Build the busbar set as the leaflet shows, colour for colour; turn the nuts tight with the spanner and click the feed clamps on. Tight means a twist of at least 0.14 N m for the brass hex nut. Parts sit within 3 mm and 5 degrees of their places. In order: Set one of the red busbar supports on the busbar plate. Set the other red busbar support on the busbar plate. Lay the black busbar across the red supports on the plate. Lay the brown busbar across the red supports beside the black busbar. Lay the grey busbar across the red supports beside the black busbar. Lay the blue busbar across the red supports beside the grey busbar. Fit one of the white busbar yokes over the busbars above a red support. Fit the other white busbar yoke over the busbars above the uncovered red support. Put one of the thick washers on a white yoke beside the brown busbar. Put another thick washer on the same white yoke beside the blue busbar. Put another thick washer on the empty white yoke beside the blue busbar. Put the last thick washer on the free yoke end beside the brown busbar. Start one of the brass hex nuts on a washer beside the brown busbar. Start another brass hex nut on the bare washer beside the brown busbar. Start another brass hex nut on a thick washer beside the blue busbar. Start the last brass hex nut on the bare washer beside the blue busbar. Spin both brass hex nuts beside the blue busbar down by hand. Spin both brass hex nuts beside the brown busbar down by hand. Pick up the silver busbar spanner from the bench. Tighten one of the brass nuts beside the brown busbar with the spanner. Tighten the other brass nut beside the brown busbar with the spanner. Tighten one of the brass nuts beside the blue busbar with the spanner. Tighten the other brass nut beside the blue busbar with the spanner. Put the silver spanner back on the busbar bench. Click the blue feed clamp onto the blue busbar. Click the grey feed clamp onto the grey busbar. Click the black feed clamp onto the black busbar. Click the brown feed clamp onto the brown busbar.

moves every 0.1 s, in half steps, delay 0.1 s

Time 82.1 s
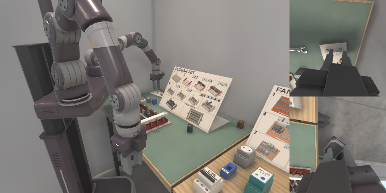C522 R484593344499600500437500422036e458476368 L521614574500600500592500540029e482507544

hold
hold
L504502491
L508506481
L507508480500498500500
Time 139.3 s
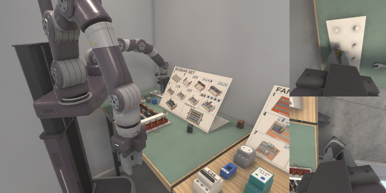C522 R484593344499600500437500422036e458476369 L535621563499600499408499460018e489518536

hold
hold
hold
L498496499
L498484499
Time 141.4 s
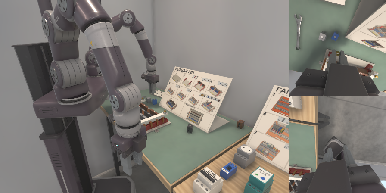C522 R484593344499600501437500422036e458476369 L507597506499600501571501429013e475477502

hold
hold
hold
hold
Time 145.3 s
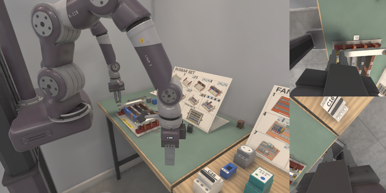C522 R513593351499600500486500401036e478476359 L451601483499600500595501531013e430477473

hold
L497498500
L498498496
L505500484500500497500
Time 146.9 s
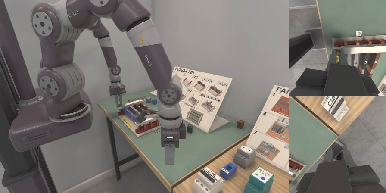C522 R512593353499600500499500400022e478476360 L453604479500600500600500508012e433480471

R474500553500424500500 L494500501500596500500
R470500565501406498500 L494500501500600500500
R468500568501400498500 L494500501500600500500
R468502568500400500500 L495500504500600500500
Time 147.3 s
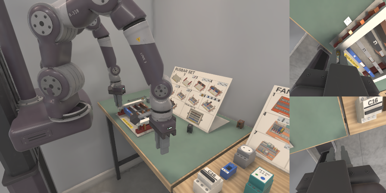C522 R506594365500600500556500417022e475474367 L452604479500600499583500445012e432480471

R468502568502398501500 L495500504503600500500
R469502567502400501500 L495500504503598500500
R468502568501400498500 L495500504501600498500
R468500568503400500500 L496500505500600500500
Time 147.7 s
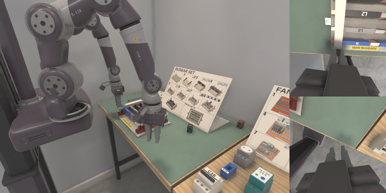C522 R500595380500600499598500480022e472473376 L452604479500600499522499402012e432480471

R466502567502398501500 L496500505503600500500
R466502567502398501500 L498500503503600500500
R468502568502400501500 L498500503502600501500
R468502568503400500500 L498500503503600500500
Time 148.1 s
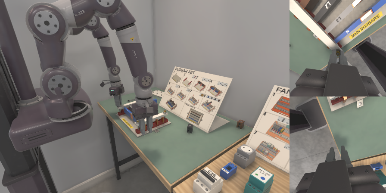C522 R492596397499600499578501563022e469473385 L452604480500600499440499420012e432480472

R467502570503398500500 L499500504503600500500
R468500568502400501500 L499500504503600500500
R468500568502400501500 L500500503503600500500
R470502569503400500500 L500500503503592500500
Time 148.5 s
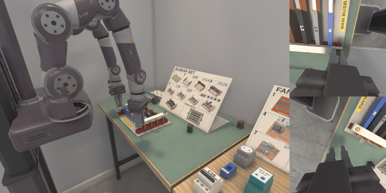C522 R486596410499600499522501598022e466474394 L452604480500600499403500475012e432480472

R471502568503402500500 L499500502501558498500
R470504562502410501500 L499500502501520498510
R476512547502434501500 L497500500501502498509
R485520531502456501500
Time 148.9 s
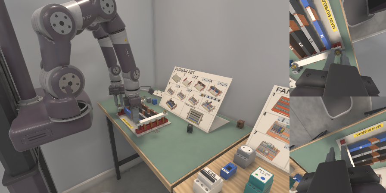C522 R480598422500600499458501591022e462476403 L452605481500600499400500501021e432480472

R494514515503478500500
L500496500
L498484499
R498498499500500500500 L498472499500496500500
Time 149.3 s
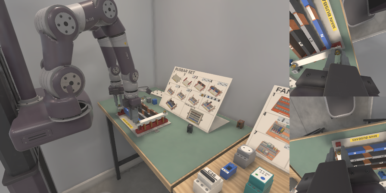C522 R480600424500600500449500586022e463478404 L452602481501600500400501500021e431479472

L498462499500476500500
L496460499499452502500
L494476501499426502500
L496492502500406500500
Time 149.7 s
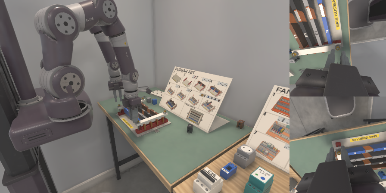C522 R480600424500600500449500586022e463478404 L452596481500600500410500457021e427474470

L497500500500400500500
L497500500499398502500
L494500501499396502500
L494500501500396500500
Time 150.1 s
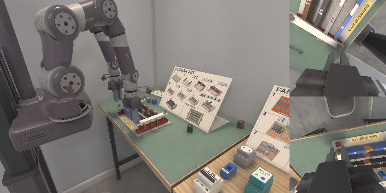C522 R480600425500600500449500586022e463478404 L451597482500600500467500406021e427474471

L494500501500396500500
L494500501498398499500
L496500502498396499500
L496500502500396500500
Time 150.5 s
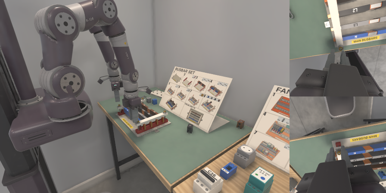C522 R480600424500600500449500586022e463478404 L451597482500600499535499406021e427474471

L496500502500396500500
L494500501500396500500
L494500501498396499500
L496500499498396499500
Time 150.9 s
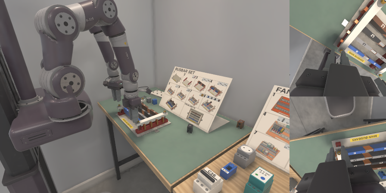C522 R480600424500600500449500586022e463478404 L450597483500600500595499469021e427474472

L496500499500398500500
L496500502499398502500
L496500502498400499500
L496502502500406500500
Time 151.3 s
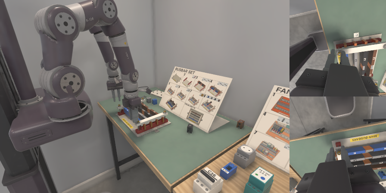C522 R480600425500600500449500586022e463478404 L449598483500600499593500537021e427474472

L496512499500430500500
L498518499500454500500
L498512499500476500500
hold
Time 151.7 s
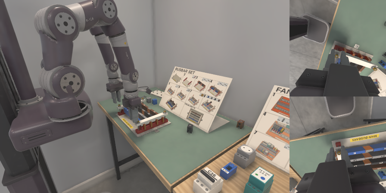C522 R480600425500600500449500586022e463478404 L449601483500600499572501570021e429477473

hold
hold
hold
hold
R501500498
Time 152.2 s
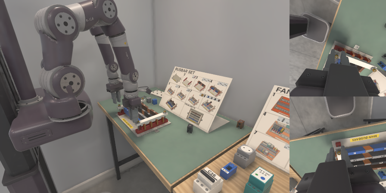C522 R480600424500600500449500586022e463478404 L449601483500600499572500569021e429477473

hold
hold
hold
R513502509500498500500 L506500492500484500500
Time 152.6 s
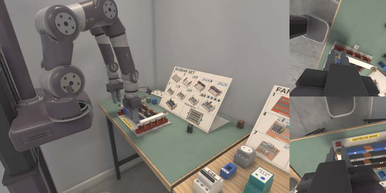C522 R480600424500600500449500586022e463478404 L449601483500600499572500569021e429477473

R529506518502496501500 L512502484500470500500
R521516512 L516504482500468500500
R506520502 L515506483502470501500
R498512499 L507514487500482500500
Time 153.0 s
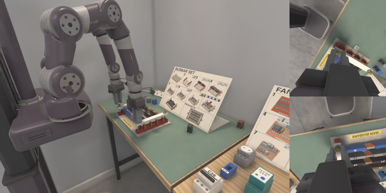C522 R484604427499600500447499585022e467482407 L452602480499600500553500585021e432478471

L499520494
L498514499
R498500499500500500485 L498504499500500500486
hold
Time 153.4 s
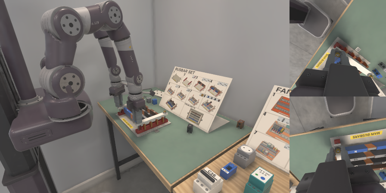C522 R484604427499600500447499585012e467482407 L452605480499600500552501585012e433480471

hold
hold
R500498497500508500500 L498498499500506500500
R500498497500548500500 L498498499502544501500
R500498497500592500500 L498498499503582500500
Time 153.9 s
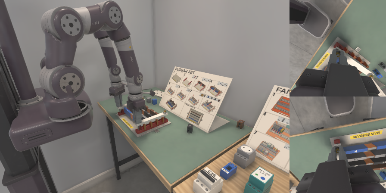C522 R484604427499600500462499592012e467482407 L452605480499600500564500577012e433480471

R500498497500612500500 L498498499501598498500
R500500497500616500500e498500499 L498498499502602501500
R500500497500616500500 L498498499502602501500
R500500497500616500500 L498498499502600501500
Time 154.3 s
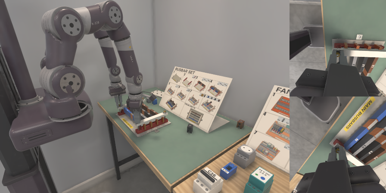C522 R484604427500600501546499589012e466482407 L452605480500600501599500511012e434480471

R500500497500616500500 L498498499502600501500
R500500497502616501500 L498498499502602501500
R500498497502616501500 L498498499503602500500
R500498497500616500500 L498498499503602500500
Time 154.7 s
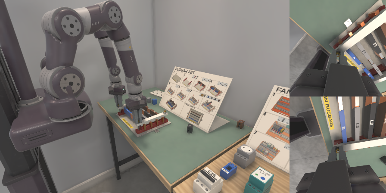C522 R484604428500600501595499532012e466482407 L453605480501600501584500446012e434480472

R500498497500616500500 L498498499502602501500
R500498497502616501500 L498498499502602501500
R500498497502614501500 L498498499503602500500
R500498497502616501500 L498498499503604500500
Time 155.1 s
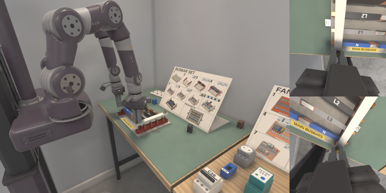C522 R484604427501600500584499446012e466482407 L453605480501600500521500402012e435480472

R498498496502614501500 L498498499503602500500
R498498496502614501500e496504495 L498498499503602500500e502500501
R498498496502616501500 L498498499504602501500
R498498496502614501500 L498498499503602500500
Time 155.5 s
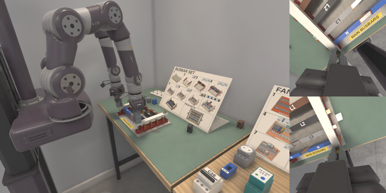C522 R484604427501600500512500401012e466482407 L453605479501600499446500416012e435480472

R498498496502614501500 L498498499503602500500
R497500498502616501500 L498498499503602500500
R498500499502618501500 L498498499503602500500
R498500499502614501500 L498498499503600500500
